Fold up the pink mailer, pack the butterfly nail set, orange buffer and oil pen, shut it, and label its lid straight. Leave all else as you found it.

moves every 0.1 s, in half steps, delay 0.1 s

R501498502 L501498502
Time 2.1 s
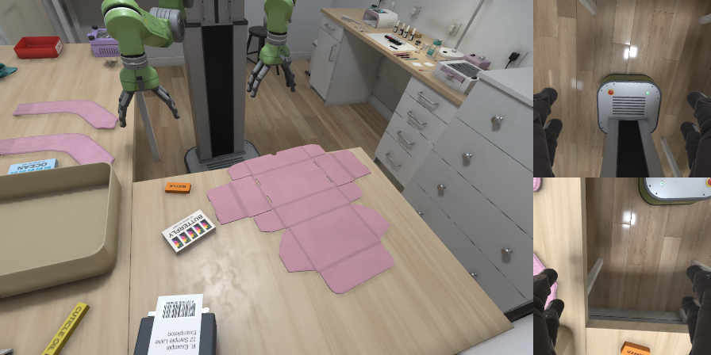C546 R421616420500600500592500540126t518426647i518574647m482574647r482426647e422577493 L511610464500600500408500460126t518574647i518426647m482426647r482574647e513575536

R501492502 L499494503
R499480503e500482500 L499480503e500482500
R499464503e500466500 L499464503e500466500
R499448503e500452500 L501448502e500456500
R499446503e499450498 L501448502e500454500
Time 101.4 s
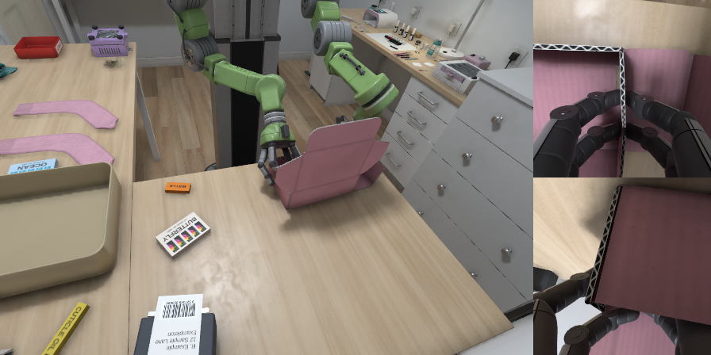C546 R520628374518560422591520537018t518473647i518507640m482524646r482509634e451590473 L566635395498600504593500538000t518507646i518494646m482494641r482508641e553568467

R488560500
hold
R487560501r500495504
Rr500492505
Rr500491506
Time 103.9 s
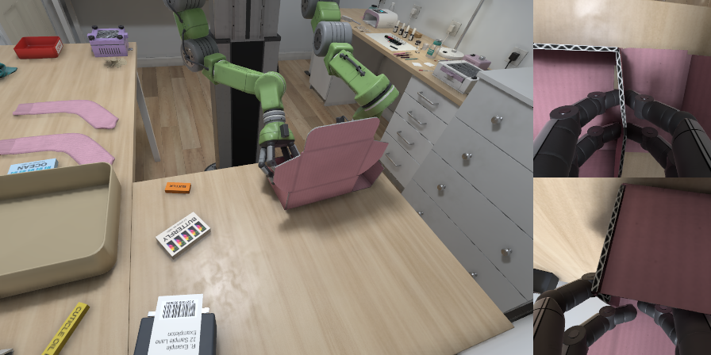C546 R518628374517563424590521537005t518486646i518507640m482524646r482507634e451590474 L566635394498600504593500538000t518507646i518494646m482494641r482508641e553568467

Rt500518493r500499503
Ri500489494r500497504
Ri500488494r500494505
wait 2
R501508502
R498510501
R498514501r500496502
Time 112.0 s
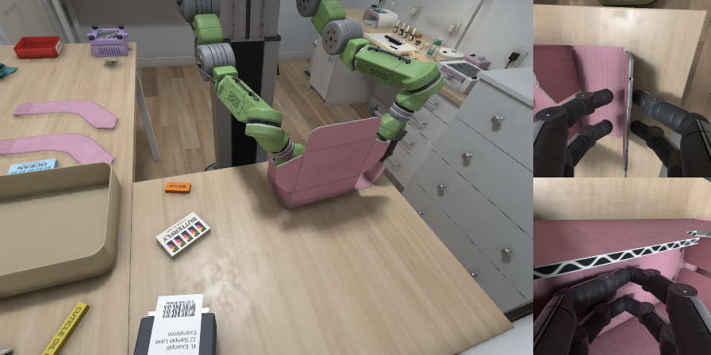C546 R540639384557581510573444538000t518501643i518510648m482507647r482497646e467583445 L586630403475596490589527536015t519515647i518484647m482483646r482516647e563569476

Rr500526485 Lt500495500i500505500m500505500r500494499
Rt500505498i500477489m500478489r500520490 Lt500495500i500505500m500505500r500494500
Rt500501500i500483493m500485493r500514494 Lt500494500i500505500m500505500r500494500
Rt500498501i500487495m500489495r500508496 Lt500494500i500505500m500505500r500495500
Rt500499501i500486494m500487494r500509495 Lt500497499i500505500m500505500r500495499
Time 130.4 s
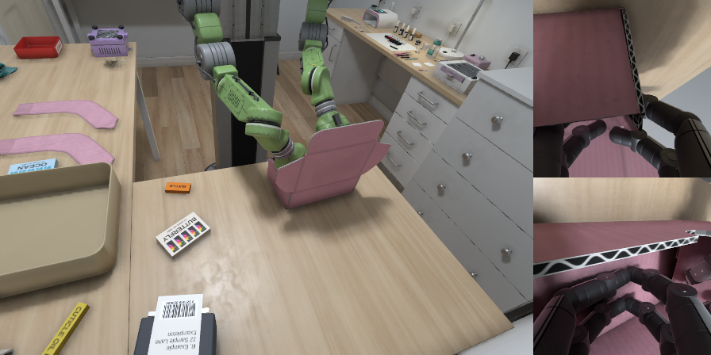C546 R540639384558581510573443538000t518501643i518511648m482509648r482498646e467583445 L565627393539561431592483536019t518511647i518477647m482475646r482496634e547583513

Rt501500501i500485493m500485493r500509495
Rt501501500i500483492m500484492r500510494
Ri500482492m500483492r500512494
Rt500500501i500485493m500485493r500511495
Rt500498501i500487494m500488494r500510496 Lt500488495i500508500r500494500
Lt500482492i500510498
Rr500507496 Lt500478489
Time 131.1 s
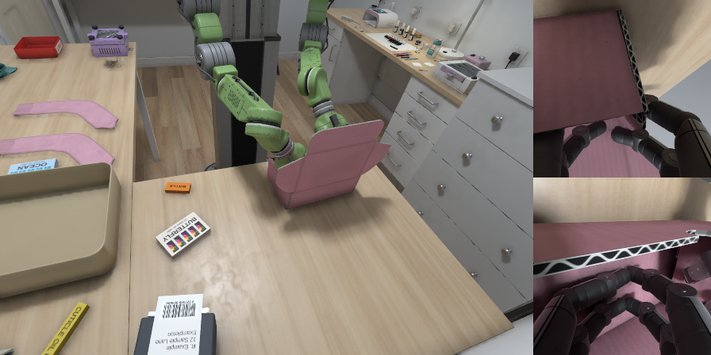C546 R540639384558581510573443538000t518502643i518511648m482508648r482498646e467583445 L565627393541561432591479536018t518512648i518477648m482475646r482497635e547583511

Rm500487495r500509496 Lt501478488r500495500
Lt501477487r500498501
Lr500501503
Lt502478487r500506505
hold
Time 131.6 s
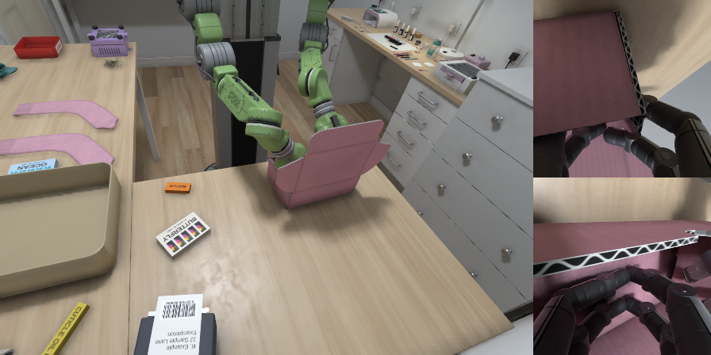C546 R540639384558581510573443538000t518501642i518511648m482509648r482498646e467583445 L565627393541561433591478536015t518510646i518479648m482475646r482489633e547583511

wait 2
Lt500512500r500509504
Lt499509498
Lt499508497r500510504
Lt499509498i500505499r500509506
Lt500506500i500505499r500505504
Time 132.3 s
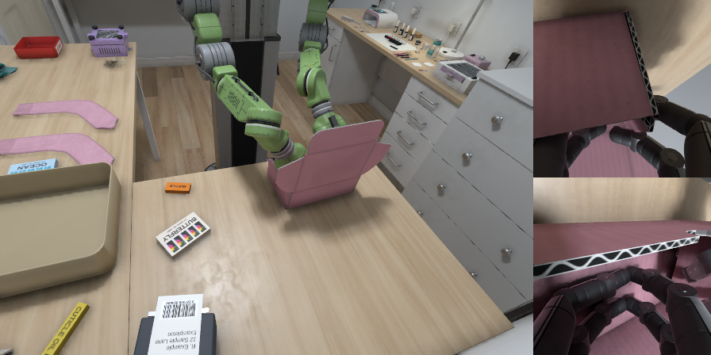C546 R540639384558581510573443538000t518501642i518511648m482509648r482498646e467583445 L563627393541561432591479536019t519520645i518484646m482475646r482496635e547583511

Lt500501502i500505499r500500502
hold
hold
hold
hold
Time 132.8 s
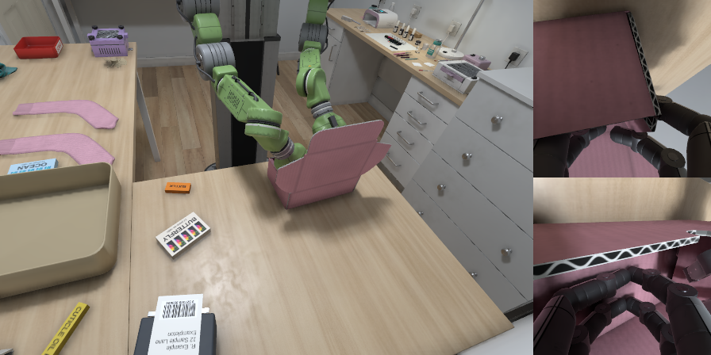C546 R540639384558581510573443538000t518501642i518511648m482509648r482498646e467583445 L563627393541561432591479536021t518523646i518486646m482475646r482496635e547583511

L505532504
L505536504
L505538504
L506542506t501496500r500499501
L506542506i500504499r500498501
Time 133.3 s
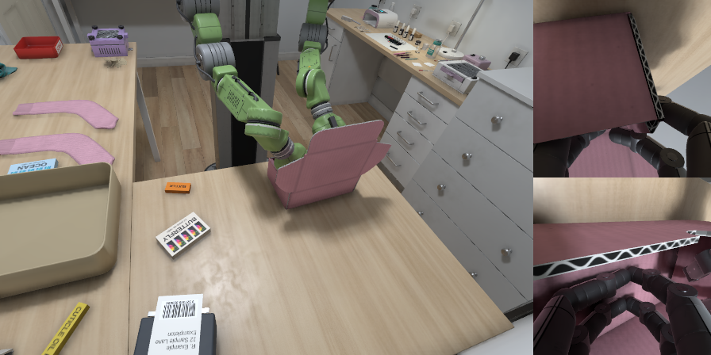C546 R540639384558581510573443538000t518501642i518511648m482509648r482498646e468583445 L563628393541561432591479536018t518523646i518488646m482475646r482495635e547583511

L506542506i500505499r500496500
L506540506t500495500r500497501
Lt499493500
R498512501501498502500 Lt499492499r500499502
Lt499491498r500501503
hold
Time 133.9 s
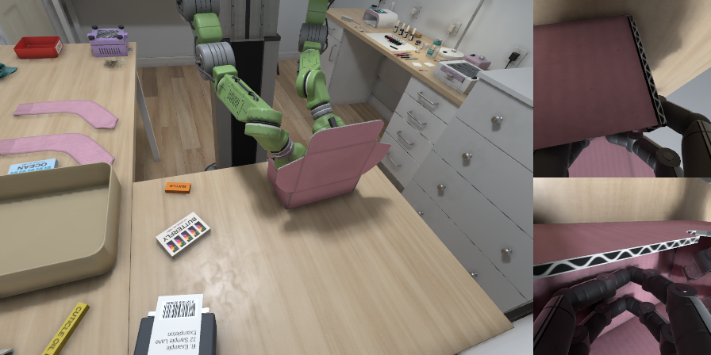C546 R540639384558581510573443538000t518501642i518511648m482509648r482498646e468583445 L564629393541561433591479536013t519518647i518490646m482475646r482491634e547583510

L506534506
L506526506
L506516506
L505508504503500501500
L505504504t501502499r500506502
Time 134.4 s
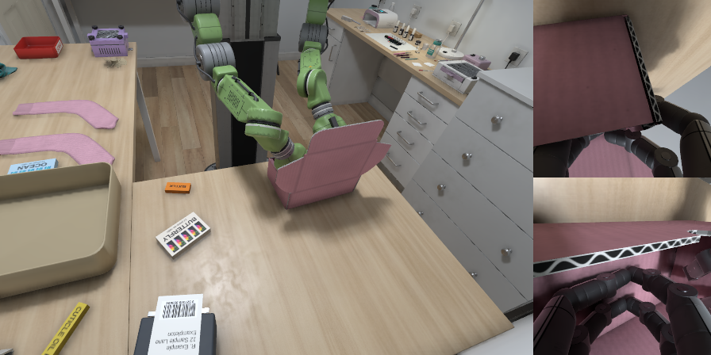C546 R540639384558581511573443538000t518502642i518511648m482509648r482498646e467583445 L564628393541562433591479536012t518517647i518488646m482475646r482490635e547583511

L502500503t501504498r500507501
L502500503t501505497
Lt500502499i500506498r500508502
Lt500499501i500506498r500510505
Li500507498r500510506
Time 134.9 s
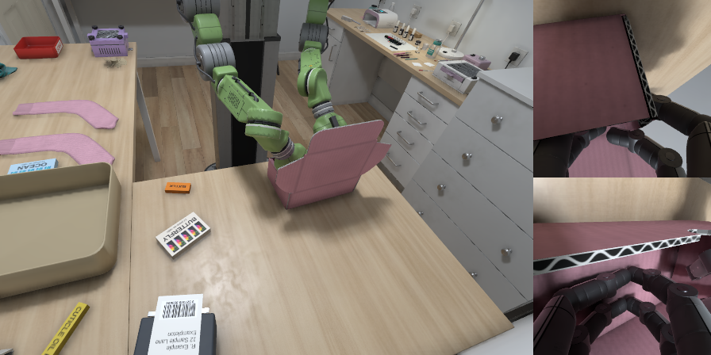C546 R540639384558581511573443538000t518502642i518511648m482509648r482498646e467583445 L564628393541563434591479536015t519521645i518489646m482475646r482493633e547583511

Lt499499501r500508505
Lt499486498i500512494r500505504
Lt499485497r500503504
Lt500484496r500501503
Lt499482494r500501503
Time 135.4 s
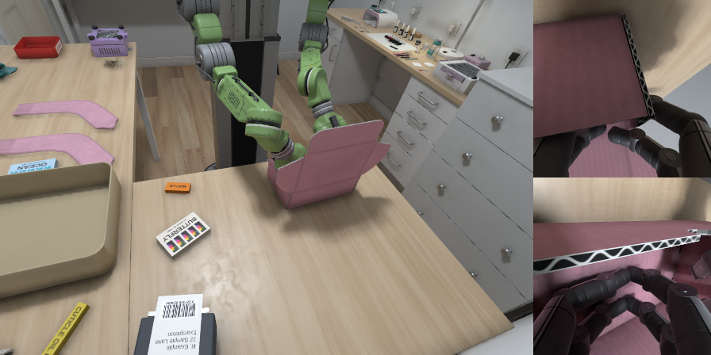C546 R540639384558581511573443538000t518502642i518511648m482509648r482498646e467583445 L564628393541563434591479536005t519514646i518493644m482475646r482493635e547583511

Li500510495r500503503
Li500511495r500506505
Li500513494r500509505
hold
hold
L500508500
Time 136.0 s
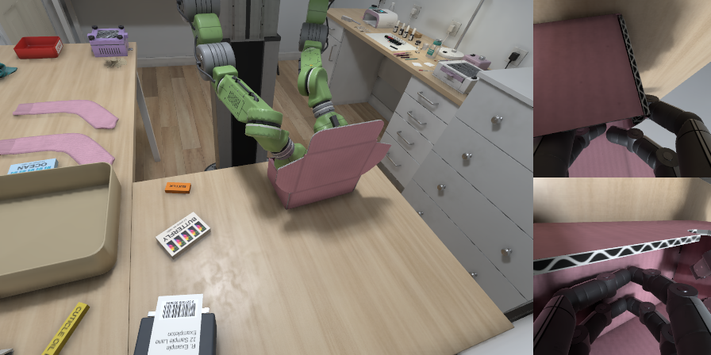C546 R540639384558581511573443538000t518502642i518511648m482509648r482498646e467583445 L564627394541563434591478536004t518512647i518492645m482475646r482492635e547583511

L500512500
L501516502
L503520501
L503524501r500505502
L504530502r500507503
L504536502r500510505
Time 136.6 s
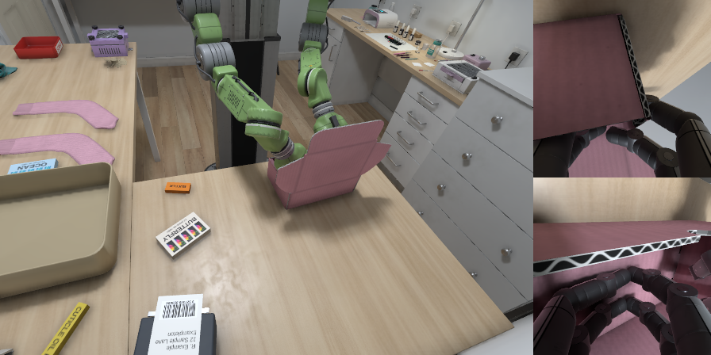C546 R540639384558581510573443538000t518502642i518511648m482509648r482498646e468583445 L565628393541562433591478536004t518512647i518492645m482475646r482492634e547583511

L505542504r500511506
L505546504
L508552505
hold
hold
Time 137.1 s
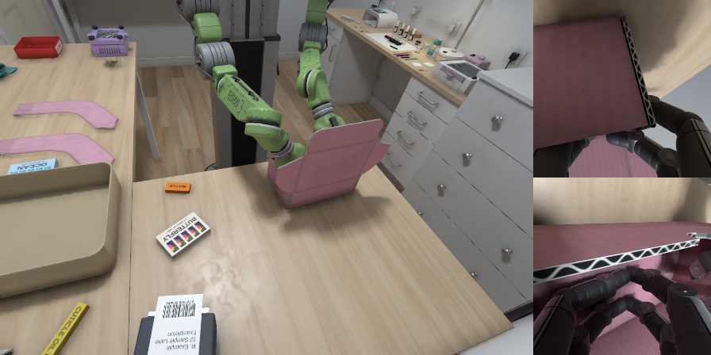C546 R540639384558581510573443538000t518501642i518511648m482509648r482498646e468583445 L564628393541561432591479536004t518513647i518493644m482475646r482492632e547583511

Lr500502503
hold
Lt500501499i500493501r500501503
Lt500509498i500494499
Lt500507497
Lt500508497i500494499r500503504
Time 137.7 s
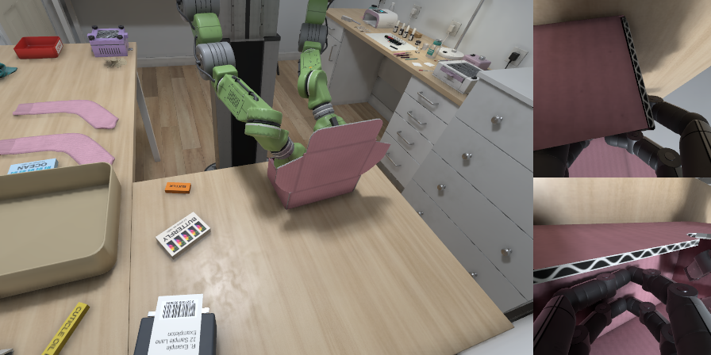C546 R540639384558581510573443538000t518501642i518511648m482509648r482498646e468583445 L565629393541561432591480536012t518517646i518489643m482475646r482490631e547583511

Lt500509500i500494499
Lt500506502i500493499r500505504
Lt500503503i500491501r500505505
hold
hold
